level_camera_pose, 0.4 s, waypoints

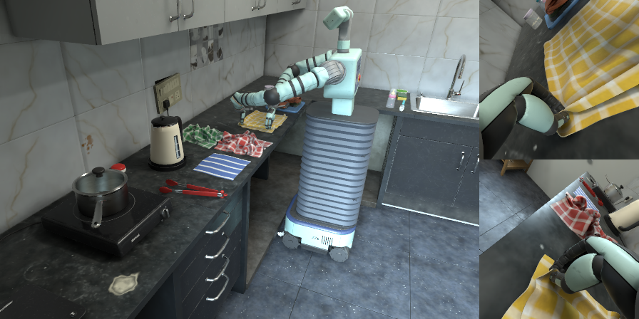R 197 758 1940, 0 100 -1, -48 -1 -88, 0, tips 12 38 102, 17 46 104, 4 47 105. L 33 760 2008, 0 100 0, -15 0 -99, 0, tips 14 -37 101, 14 -48 104, 4 -48 104. Base. Camera 1597, 1 45 89, 100 -2 0
R549689735500600499452499412000t500500500i500500500m500500500 L508690752500600500485500401000t500500500i500500500m500500500 B500500500

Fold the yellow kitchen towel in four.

R550683736500600499452499412000t504521489i499483491m500490495 L509684753t503480490i503517493m500507497
